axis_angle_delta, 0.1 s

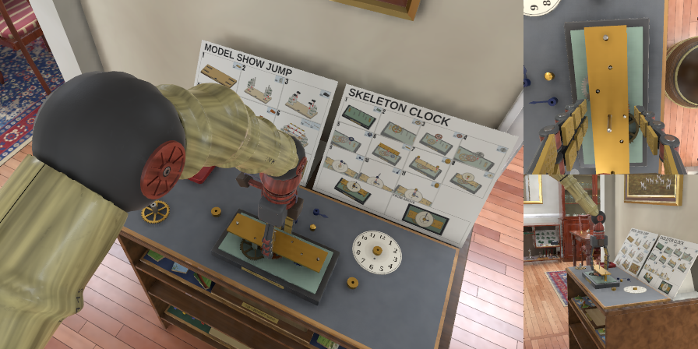R 643 -57 100, 1 0 -100, -100 2 -1, 68. Base. Camera 200 -225 895, 58 27 -77, 44 -90 1

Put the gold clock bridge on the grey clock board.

position: 0.0 0.0 0.1; gripper: 4.4
base: 0.0 0.0 0.0
